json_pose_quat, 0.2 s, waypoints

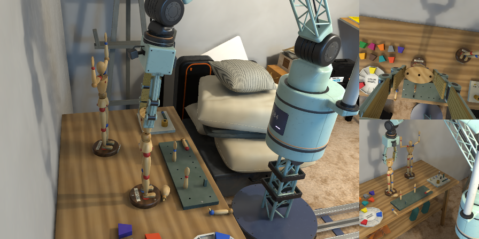R 816 230 367, 13 0 -99, -1 -100 0, 81. Camera 1000 1130 889, -27 -82 -50, -96 28 7
{"arm": {"position": [0.816, 0.230, 0.367], "rotation": [0.001, -0.998, 0.006, -0.066], "gripper": 0.081}}

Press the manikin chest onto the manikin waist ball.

{"arm": {"position": [0.816, 0.230, 0.359], "rotation": [-0.001, -0.997, 0.006, -0.071], "gripper": 0.071}}
